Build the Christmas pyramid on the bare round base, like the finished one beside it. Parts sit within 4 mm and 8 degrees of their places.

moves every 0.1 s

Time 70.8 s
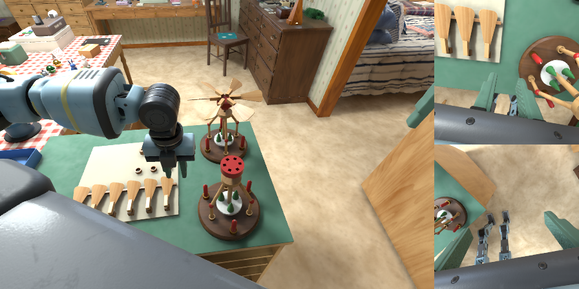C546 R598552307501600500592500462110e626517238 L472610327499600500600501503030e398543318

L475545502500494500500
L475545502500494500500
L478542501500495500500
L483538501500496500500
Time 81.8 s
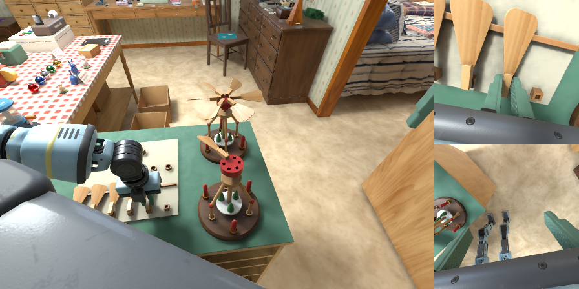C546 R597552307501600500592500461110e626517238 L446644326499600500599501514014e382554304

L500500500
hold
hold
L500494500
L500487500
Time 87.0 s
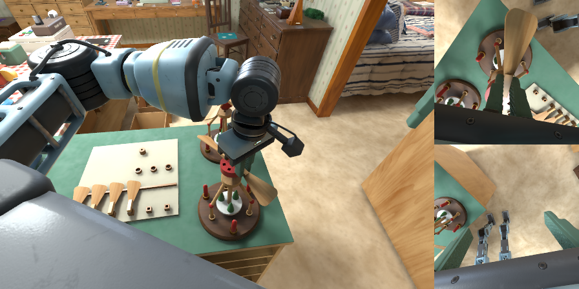C546 R597552307501600500592500461110e626517238 L515591317498600503419500441011e440538329

L501504499502500502500
L501503499501500501500
L500502500501500501513
hold
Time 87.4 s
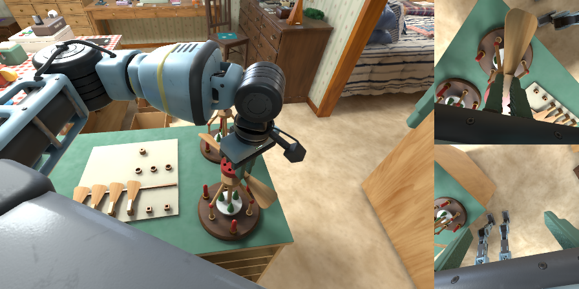C546 R597552307501600500592500461110e626517238 L516592317496600505419500441019e442538329

L500500500500500500500
hold
L500499500
L500493500
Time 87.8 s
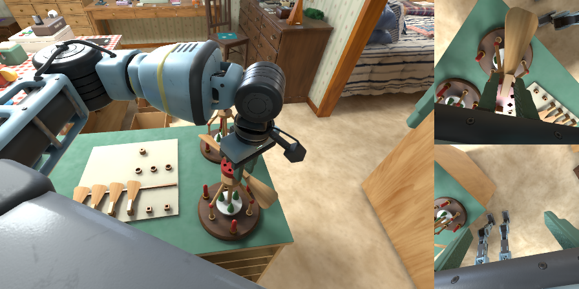C546 R597552307501600500592500461110e626517238 L516591317497600505419500441024e442538329

L499485500500499500500
L493477501500494500500
L485474501500486500500
L473482502499476500500e473488498
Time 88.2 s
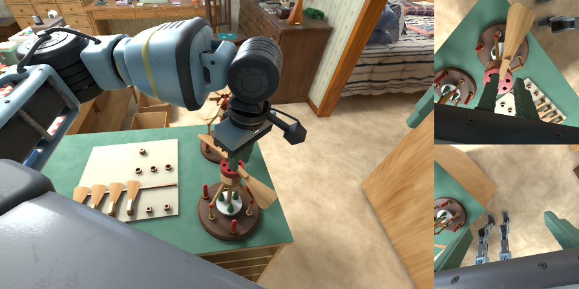C546 R597552307500600500592500461110e626517238 L512583317496600504425500434024e439534329

L463494503499467499500e463494496
L458508504500463499500e457503495
L458516504500462500500e457508493
L458525503499461500500e457513490
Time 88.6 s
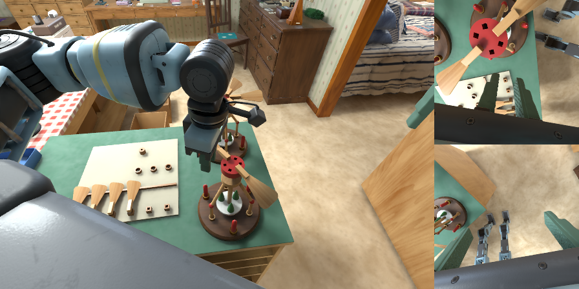C546 R597552307500600500592500461110e626517238 L494586319496600502475501403024e422534327

L459529503500461499506e456514487
L458532503500461499500
L458532504500461500500
L458531504500462500500
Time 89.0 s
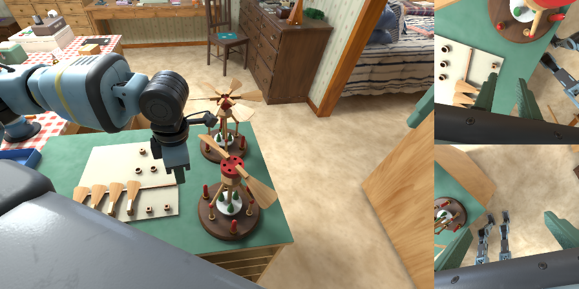C546 R597552307501600500592500461110e626517238 L476600320497600500532501405030e403541320

L458532504500462500500
L458532504500461499500
L459531504501461499500
L458531504501462500500
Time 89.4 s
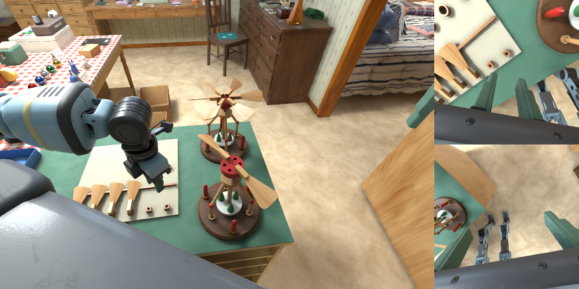C546 R597552307501600500592500461110e626517238 L458613322499600500578501438030e386547308

L458531504500462500500
L459531504500462500500
L460530504501464500500
L465529503501468501500
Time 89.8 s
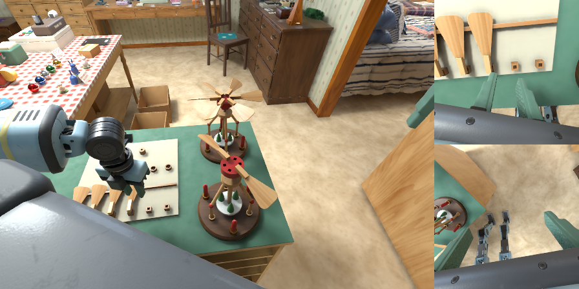C546 R597552307500600500592500461110e626517238 L442625323499600500598501482030e374549296

L472527503501474500500
L481523502501482500500
L488519501500489500500
L494514501500495500500
